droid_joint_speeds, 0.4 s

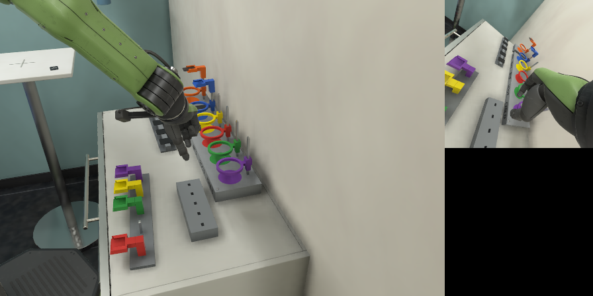R joints -53 90 69 39 49, 340 -581 151, 17 -13 -98, 74 68 4, 20, tips 15 23 124, 15 71 126, 6 44 75, -10 41 66. Torso joints 906. Base. Camera -104 -1127 602, 60 59 -54, 70 -72 0

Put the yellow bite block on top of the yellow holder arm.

[-0.22, -0.14, 0.25, 0.14, -0.57, 0.79, 0.000, 0.000, 0.000, 0.000, 0.000, 0.000, 0.000, 0.000, 0.000, 0.000, 0.000, 0.000, -0.005, 0.000, 0.000, 0.000]
